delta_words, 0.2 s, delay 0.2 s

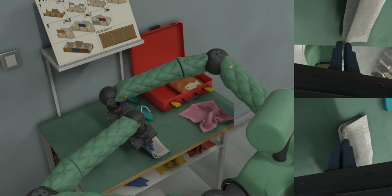R -140 1108 1338, 28 94 18, 78 -34 53, 4. L -23 1109 1166, 28 94 18, 78 -33 53, 6. Camera 1978, -2 58 81, 100 3 0

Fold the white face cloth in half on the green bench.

R left 25 down 30 near 17 tipaway 5 tipright 7 close 3 L left 26 down 29 near 17 tipaway 5 tipright 7 open 2
